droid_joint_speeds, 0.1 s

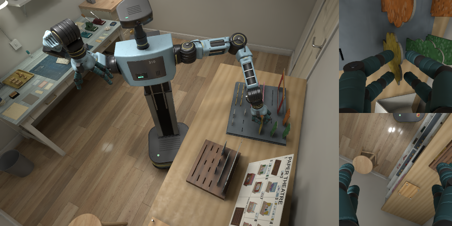R joints -21 147 64 81 -37 115 136, 367 -184 630, 0 0 -100, 0 100 0, 112, tips 19 -66 131, 19 66 131, -19 66 131, -19 -66 131. L joints 85 99 -110 98 -115 59 77, 360 617 137, 14 33 -93, 36 86 36, 15, tips 19 21 131, 19 -10 131, -19 -9 131, -19 21 131. Torso joints 830. Base. Camera 998 146 1162, -61 -5 -79, 8 99 -13

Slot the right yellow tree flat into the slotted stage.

[0.00, 0.00, 0.00, 0.00, 0.00, 0.00, 0.00, 0.00, 0.000, 0.000, 0.000, 0.000, 0.000, 0.000, 0.000, 0.000, 0.000, 0.000, 0.000, 0.000, -0.03, 0.00, -0.01, 0.03, -0.03, -0.03, 0.05, 0.87, 0.000, 0.000, 0.000, 0.000, 0.000, 0.000, 0.000, 0.000, 0.000, 0.000, 0.000, 0.000, 0.000, 0.000, 0.000, 0.00]
